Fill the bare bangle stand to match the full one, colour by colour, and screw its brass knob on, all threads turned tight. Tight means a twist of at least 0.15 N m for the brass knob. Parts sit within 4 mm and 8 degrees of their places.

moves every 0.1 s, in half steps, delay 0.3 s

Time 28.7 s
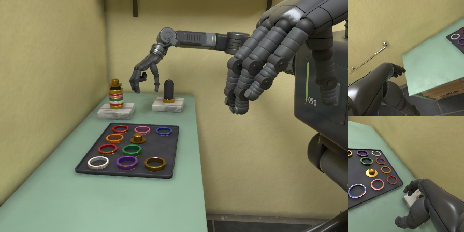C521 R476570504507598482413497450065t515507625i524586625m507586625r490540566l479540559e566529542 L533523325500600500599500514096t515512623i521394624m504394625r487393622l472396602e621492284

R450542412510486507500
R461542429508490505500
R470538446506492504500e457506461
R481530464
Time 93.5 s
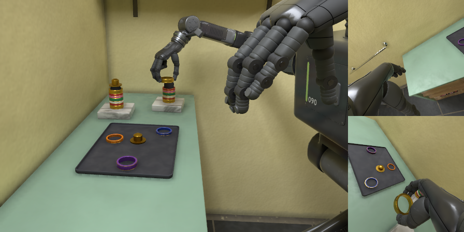C521 R495559509501600495412499452051t515514624i524580625m506580625r490542559l479541554e586529548 L533522325500600500599500514096t515512623i521394624m504394625r487393622l472396602e621492284

R505514575
R502514552
R502510532
R501504516
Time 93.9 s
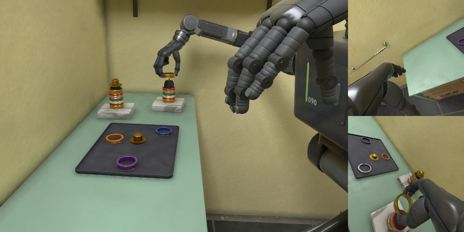C521 R496560530502600496412499453051t515514624i524580625m506580625r490542559l479541554e590529548 L533523325500600500599500514096t515512623i521394624m504394625r487393622l472396602e621492284

hold
hold
hold
hold
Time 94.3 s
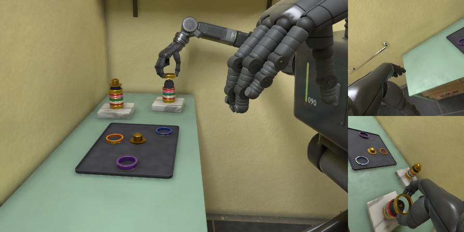C521 R497562538502600496412500453051t515514624i524580625m506580625r490542559l479541554e591529548 L533522325500600500599500514096t515512623i521394624m504394625r487393622l472396602e621492284

hold
R498498494
hold
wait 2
R500502498
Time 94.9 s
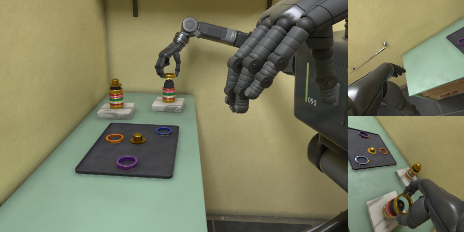C521 R497562538502600496412500453051t515514624i524580625m506580625r490542559l479541554e591529548 L533522325500600500599500514096t515512623i521394624m504394625r487393622l472396602e621492284

R500510498
R502522498
R502532498
R502536500
R500534500
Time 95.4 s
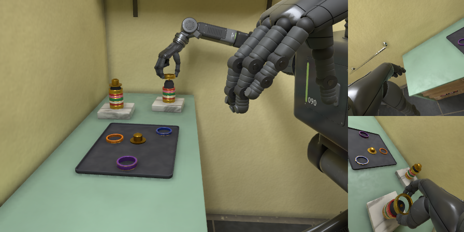C521 R496563538502600496412500453051t515514624i524580625m506580625r490542559l479541554e591529548 L533522325500600500599500514096t515512623i521394624m504394625r487393622l472396602e621492284

R500526498
R500518498
hold
hold
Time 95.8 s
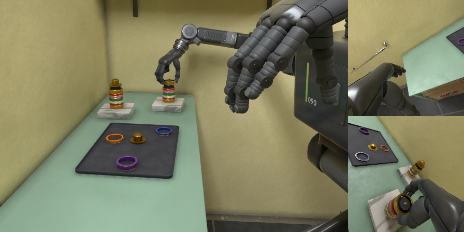C521 R497570538502600496412500453051t515514624i524580625m506580625r490542559l479541554e592529548 L533522325500600500599500514096t515512623i521394624m504394625r487393622l472396602e621492284

R500498498
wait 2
Rt500503500i500499500m500498500
R500496498t501500500i500499500m500499500
R500494498t500499500i500501500m500501500
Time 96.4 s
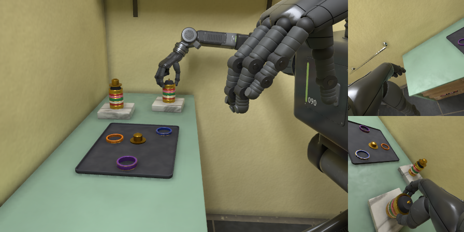C521 R497573538502600496412500453051t515514624i524580625m506580625r490542559l479541554e592529548 L533522325500600500599500514096t515512623i521394624m504394625r487393622l472396602e621492284

R500490498t500498500i500502500m500502500
R500478498t500498500i500503500m500503500
R500462498t500497500i500503500m500503500
R499442490t500496500i500504500m500504500r500500502l500500502
R494434475500502500500r500500503
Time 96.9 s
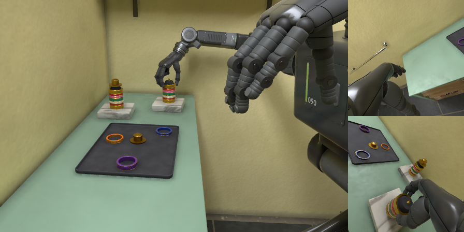C521 R497573538502600496412500453054t515512624i524581625m506581625r490542559l479541554e592529548 L533522325500600500599500514096t515512623i521394624m504394625r487393622l472396602e621492284

R484454445m500502500r500501503
R476486414500502500500m500501500r500500502l500500502
R472512392502504500500m500501500r500500502
R470522386
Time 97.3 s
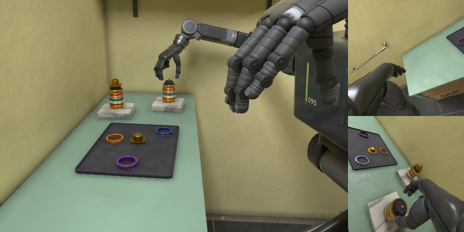C521 R496563536501600496411500453062t515508624i524585625m506585625r490542561l478541555e591529548 L533522325500600500599500514096t515512623i521394624m504394625r487393622l472396602e621492284

R470526386502504502500r500500502l500499501
R468526383500504502500r500499501
R470528386500506502500r500499501
R470526386502506500500r500499501l501500501e429508479
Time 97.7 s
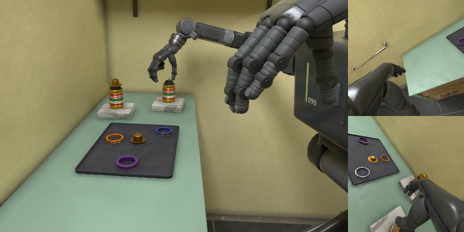C521 R492562520502600497411500455064t515507624i524586625m506586625r490542564l478541557e585530548 L533522325500600500599500514096t515512623i521394624m504394625r487393622l472396602e621492284

R470528384502506500500e426504475
R468526383502504502500l500499501
R468528383502504502500l500499501
R470526388502504502500
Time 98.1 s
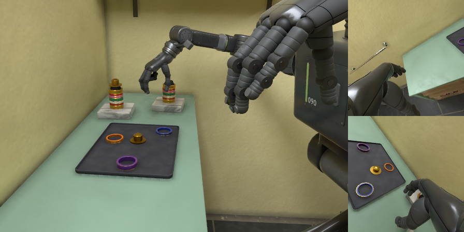C521 R485569494501600498409500459064t515507624i524586625m506586625r490541565l478540558e573532544 L533522325500600500599500514096t515512623i521394624m504394625r487393622l472396602e621492284

R472532390500504500500
R473538398500504500500
R478542412500504502500
R483542433
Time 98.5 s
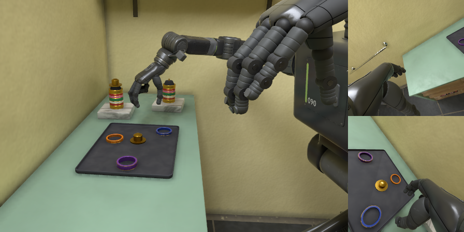C521 R479574474500600499408500461064t515507624i524586625m506586625r490540566l478539559e556534537 L533523325500600500599500514096t515512623i521394624m504394625r487393622l472396602e621492284

R489534455
R494522471
R499510488
hold
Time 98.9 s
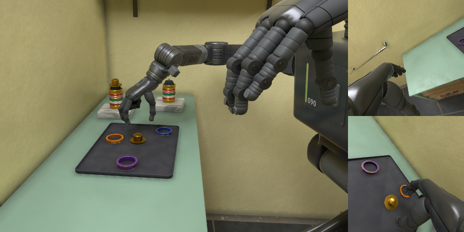C521 R474583453500600500407500464064t515507624i524586625m506586625r490540566l478539560e543538526 L533523325500600500599500514096t515512623i521394624m504394625r487393622l472396602e621492284

hold
hold
R502498500
hold
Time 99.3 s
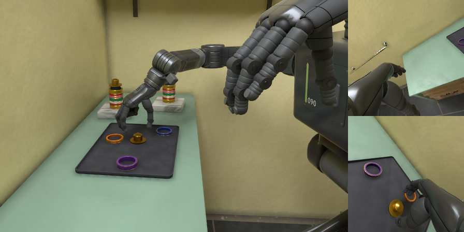C521 R473586449500600499407499464064t515507624i524586625m506586625r490540566l478539560e541540524 L533523325500600500599500514096t515512623i521394624m504394625r487393622l472396602e621492284

R504498502
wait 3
R502510502t500504500i500496500m500497500
R502524502502500498500t500509500i500494500m500492500
R502532502t500506500m500489500
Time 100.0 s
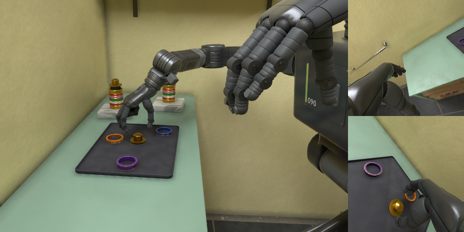C521 R473586450500600499407499464064t515507624i524586625m506586625r490540566l478539560e541540524 L533523325500600500599500514096t515512623i521394624m504394625r487393622l472396602e621492284

R500530500t500505500i500495500m500495500e498506496
R502524500t500504500i500495500m500496500e500504498
R502514500e502502500
R502506500t500501500i500499500
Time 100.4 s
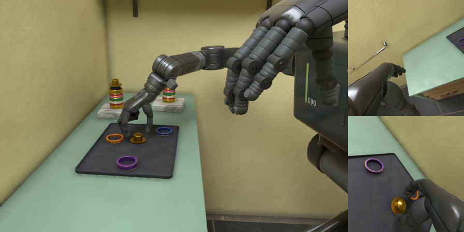C521 R473591450501600500407501464050t516514624i524580625m506577625r490540566l478539560e541541524 L533523325500600500599500514096t515512623i521394624m504394625r487393622l472396602e621492284

Rt500504499i499498500m500497499r500500498l500500498
Rt499500500i499500500m500499500r499500500l501500500
Rt500504500i500497500m500498500r500500499l501500499
Rt500499501i500500501m500502501r500500501l500500501
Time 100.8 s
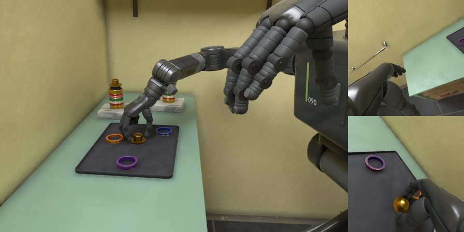C521 R473594450501600500407501464042t516518624i524576625m506574625r490540565l478539559e541542523 L533523325500600500599500514096t515512623i521394624m504394625r487393622l472396602e621492284

Rt500504500i500496500m500496500r500500501
Rt500509500i500491500m500490500l500500501
Rt500503500i500498500m500499500
Rt500508498i500496499m500498499r500500499l501500499
Rt500499500i500496500m500496500r500500501l501500500
Rt500503500i500498500m500497500r500499500
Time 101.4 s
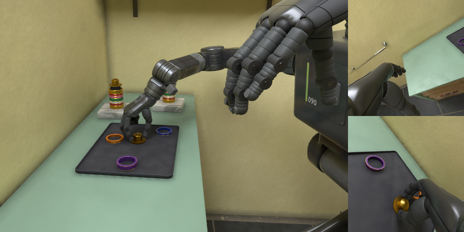C521 R473594450501600500407501464028t515525624i523569625m506567625r490540566l479539560e541542523 L533523325500600500599500514096t515512623i521394624m504394625r487393622l472396602e621492284

Rt500508498i500496499m500496499r500500498l500500498
Rt501516495i499494498m500495497r500500497
Rt501516496r500500497l501500497
Ri499492498m500493498r500500497l501501497
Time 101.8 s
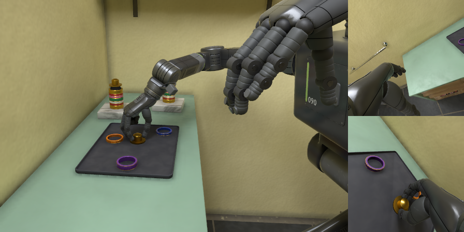C521 R473594450500600500407501464026t515526624i524567625m506566625r490540566l479539559e541542523 L533523325500600500599500514096t515512623i521394624m504394625r487393622l472396602e621492284

R502492500r500500497
R502484500r500500497l500500498
R502466502r500500497l500500498
R504450504500498502500
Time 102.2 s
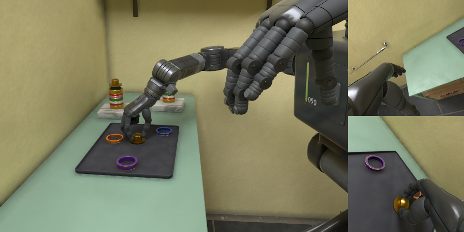C521 R473594450500600500407501464022t515529624i524567625m506566625r490540562l479540555e541542523 L533523325500600500599500514096t515512623i521394624m504394625r487393622l472396602e621492284

R505434516500492502500r500501498l500501498
R508424533500484500500
R512426559500478500500
R518438586500472500500r500501499l500501499
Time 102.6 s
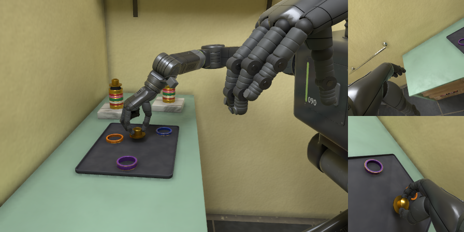C521 R473588450500600500407500463022t515529624i524566625m506566625r490540559l479540553e541540524 L533523325500600500599500514096t515512623i521394624m504394625r487393622l472396602e621492284

R523454602500468500500
R522462608500464500500
R522462608500462500500t502515495r499501499
R522464604500462498500
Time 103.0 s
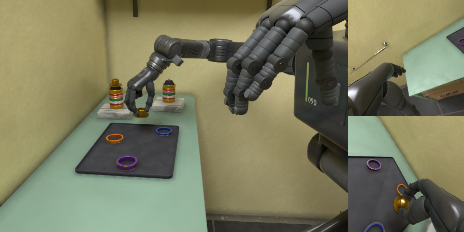C521 R476575463500600501414500448022t515529624i524566625m506566625r490541557l478541552e548535531 L533523325500600500599500514096t515512623i521394624m504394625r487393622l472396602e621492284

R520464604500460498500
R520464604500460500500
R520464604500460500500
R522464604500460500500
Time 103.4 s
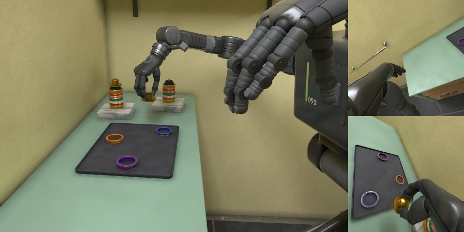C521 R480568484500600500430500428022t515529624i524567625m506566625r490542556l478542551e561533539 L533523325500600500599500514096t515512623i521394624m504394625r487393622l472396602e621492284

R522466606500460500500e504486502
R522470606500462500500
R522474608502466500500
R520480606502468498500
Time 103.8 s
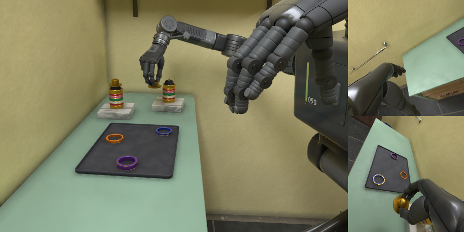C521 R484561506499600499452499412022t515529623i524567625m506566625r490542556l478542551e566532542 L533523325500600500599500514096t515512623i521394624m504394625r487393622l472396602e621492284

R519488596502474498500
R516496579502478498500
R514498561502486500500
R509500541502492500500t502514496r500501499
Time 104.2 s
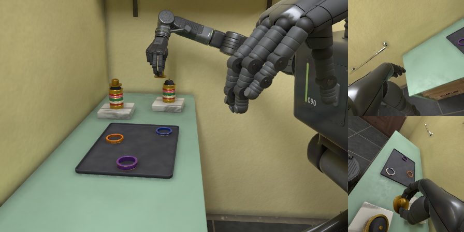C521 R488557527499600499474499404022t515529623i524567625m506566625r490542556l478542551e564530541 L533522325500600500599500514096t515512623i521394624m504394625r487393622l472396602e621492284

R506498525
R503498508502498498500
hold
hold
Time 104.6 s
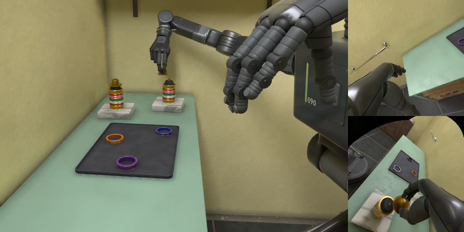C521 R490557539499600499482498402022t516529623i524567625m506566625r490542556l478542551e560529539 L533522325500600500599500514096t515512623i521394624m504394625r487393622l472396602e621492284

R500496498502500500500
hold
hold
hold
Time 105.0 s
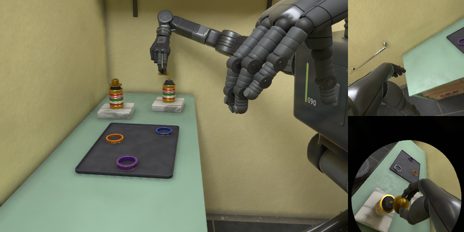C521 R490557540500600499483499401022t516529623i524567625m506566625r490543556l478542551e559529538 L533522325500600500599500514096t515512623i521394624m504394625r487393622l472396602e621492284

hold
hold
R502496496
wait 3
R506496498
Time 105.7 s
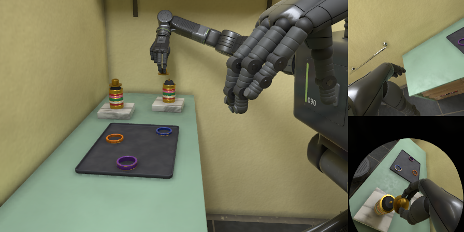C521 R490557539500600500483500401022t516529623i524567625m506566625r490543556l478542551e559529538 L533522325500600500599500514096t515512623i521394624m504394625r487393622l472396602e621492284

R512498497
R522502496
R529506494
R527510494
R518510495
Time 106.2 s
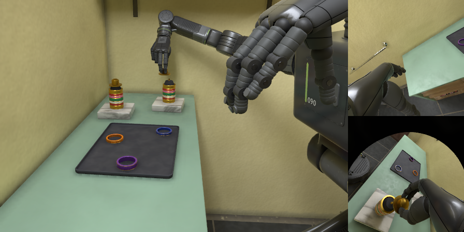C521 R491557539500600500483500401022t516529623i524567625m506566625r490543556l478542551e560529539 L533522325500600500599500514096t515512623i521394624m504394625r487393622l472396602e621492284

R510510497
R504506498
R502502498
hold
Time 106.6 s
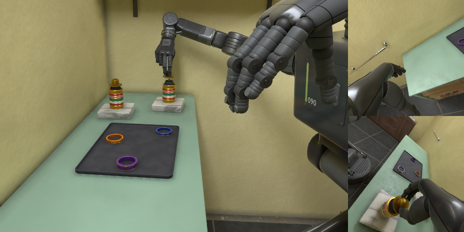C521 R496560538500600500483500401022t516529623i524567625m506566625r490543556l478542551e566530542 L533522325500600500599500514096t515512623i521394624m504394625r487393622l472396602e621492284

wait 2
R500498498
R500500498500500498500
R502502498
R502504498
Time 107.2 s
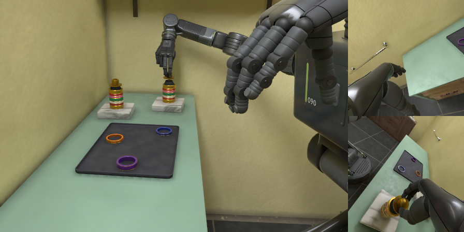C521 R496561538500600500483500401022t516529623i524567625m506566625r490543556l478542551e567531542 L533522325500600500599500514096t515512623i521394624m504394625r487393622l472396602e621492284

R502506498
R500508498
R502506498
hold
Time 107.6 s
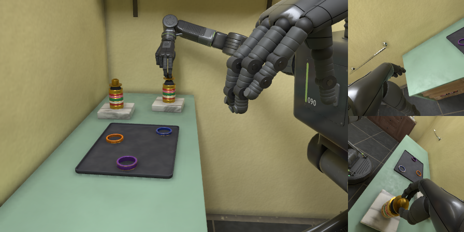C521 R496562538501600500483500401022t516529623i524567625m506566625r490543556l478542551e567531542 L533522325500600500599500514096t515512623i521394624m504394625r487393622l472396602e621492284

R500496498
hold
hold
hold
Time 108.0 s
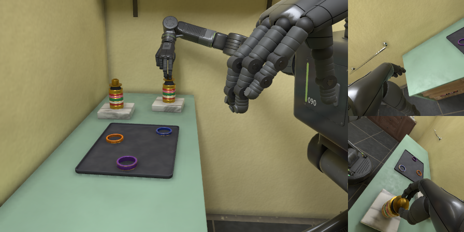C521 R496563538500600500483500401022t516529624i524566625m506565625r490543556l478542551e567531542 L533522325500600500599500514096t515512623i521394624m504394625r487393622l472396602e621492284

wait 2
R502496494500516500500
R503496492502536502500t501513496i499493498
R502498494502566502500
R502498496500592502500t503513497i499495499m500495498
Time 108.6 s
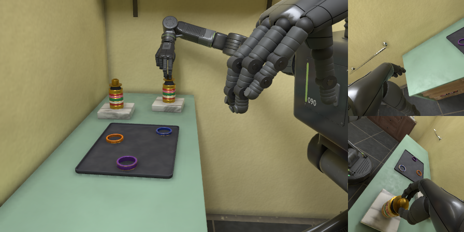C521 R496563538501600500482500402022t516528624i524566625m506565625r490543556l478542551e567531542 L533522325500600500599500514096t515512623i521394624m504394625r487393622l472396602e621492284

R502498496500608500500
R500498496500610502500t503514497
R500498496500606502500
R500498494500604502500
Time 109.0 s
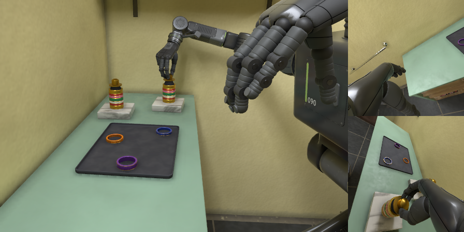C521 R496563538500600501438501422023t515528624i524565625m507565625r490543556l478542551e580531547 L533522325500600500599500514096t515512623i521394624m504394625r487393622l472396602e621492284

R500498494498600502500e532496502
R498498494500600502500
R498498496500602502500t505512497
R498498496500608500500
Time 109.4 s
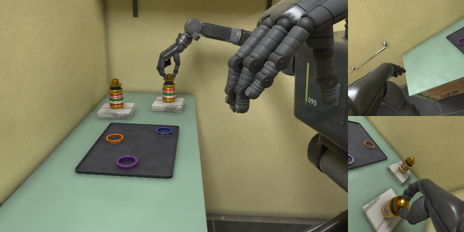C521 R497563538501600501403501474023t514528624i524566625m507566625r490543556l478542551e595527549 L533522325500600500599500514096t515512623i521394624m504394625r487393622l472396602e621492284

R498498496500610500500
R496498496502612500500
R496498496502612500500
R496498496502612500500
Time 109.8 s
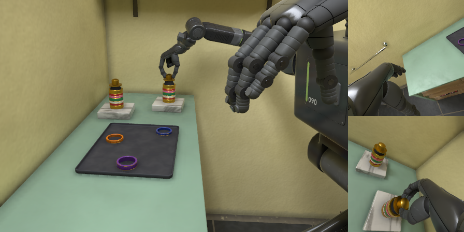C521 R497563538500600499414500551023t515528624i524566625m507566625r490543556l478542551e594528549 L533522325500600500599500514096t515512623i521394624m504394625r487393622l472396602e621492284

R498498496502584500500
R498498496502544498500
hold
hold
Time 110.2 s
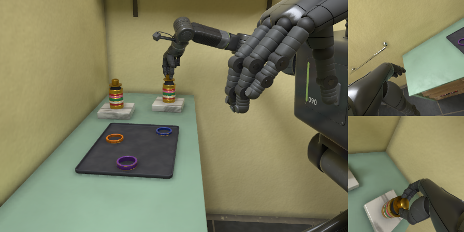C521 R497563538499600500464500593023t515528624i524566625m507566625r490543556l478542551e577531546 L533522325500600500599500514096t515512623i521394624m504394625r487393622l472396602e621492284

R498498498500500500500
R498498498
R498498498500498500500t503508498i499495499m499496499
R496498498500492500500t501502500i500499500m500499500
R494498498500476498500t500499500i500501500m500501500
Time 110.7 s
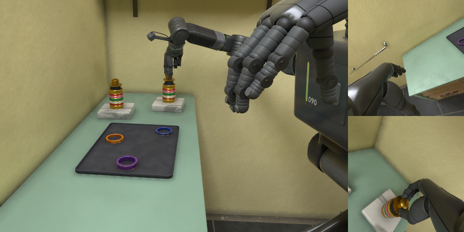C521 R497563538500600500482500598023t515528624i524566625m507566625r490543556l478542551e571533544 L533522325500600500599500514096t515512623i521394624m504394625r487393622l472396602e621492284

R496500500498444498500t500499500i500501500m501501500
R498500500498414500500t500498500i500502500m500501500
R502498500500400500500t500498500i500503500m500502500
R502496498500396500500t500494500i500506500m500506500r500499502l500499501
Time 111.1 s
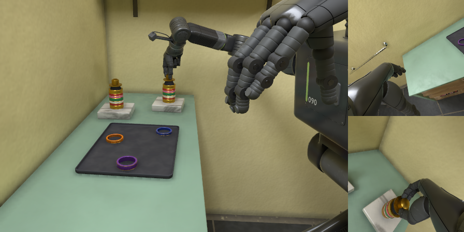C521 R496563538500600500472500596026t515527624i524567625m506568625r490543556l478542551e573532544 L533522325500600500599500514096t515512623i521394624m504394625r487393622l472396602e621492284

R502498500500394500500t500487500i500511500m500511500r500499504e576486510
R500498500500394502500t500488500i500511500m500511500l501498505
R500498500498396502500r500499506l501499503
R500496500498398502500
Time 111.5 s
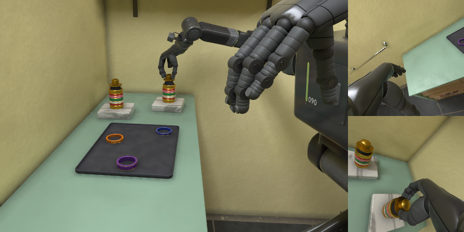C521 R496563537501600500418501557035t515522624i524572625m506572625r490542557l478541552e588528548 L533522325500600500599500514096t515512623i521394624m504394625r487393622l472396602e621492284

R500498502498398502500r500499505l500500502
R500498502500400502500r500500502
R498498500500398500500r500500502
R498498498500396500500l500500502
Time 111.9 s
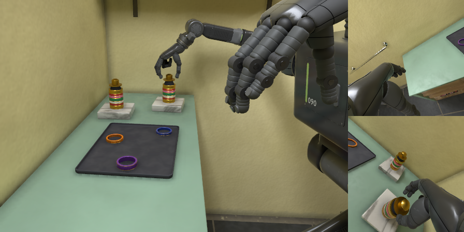C521 R496563538501600500401501489054t515512624i524581625m506582626r490541563l479540555e596527549 L533522325500600500599500514096t515512623i521394624m504394625r487393622l472396602e621492284

R498498498500394500500
R500500498500398500500
R500504498500418500500l501500501e417508478
R500510498500440500500
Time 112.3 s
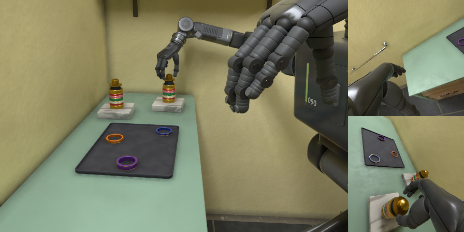C521 R496563538500600500431500428055t515512624i524582625m506582626r490540566l478539558e586529548 L533522325500600500599500514096t515512623i521394624m504394625r487393622l472396602e621492284

R502512498502454500500
R502516498502460498500
R500510498500474498500
R500502498
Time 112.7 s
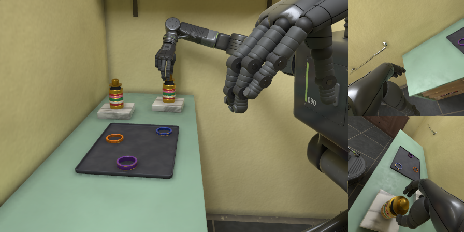C521 R496565538500600499477499403055t515512624i524582625m506582626r490540566l479539559e571532544 L533522325500600500599500514096t515512623i521394624m504394625r487393622l472396602e621492284

hold
hold
hold
hold
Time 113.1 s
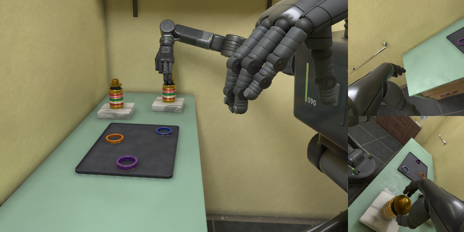C521 R496567538500600499492499400055t515512624i524582625m506582626r490540566l479539559e565533541 L533523325500600500599500514096t515512623i521394624m504394625r487393622l472396602e621492284

R500498500
hold
R500498500
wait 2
R502496498502510502500t500503500i500498500m500497500
R504496498502526502500t500505500i500492500m500495500
R506496498502560502500t500505500i500495500m500495500
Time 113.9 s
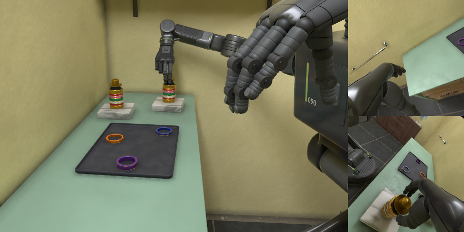C521 R496567538500600499492500400055t515512624i524582625m506582626r490540566l479539559e565532541 L533522325500600500599500514096t515512623i521394624m504394625r487393622l472396602e621492284

R504498498500592500500t501500500i500495500m500495500
R504496498500612502500t501499500i499500500m500495500
R502496498500614502500t502504500i500498500m500498500
R502498498498608502500t501511499i500496499m500497498r500500498l500500499
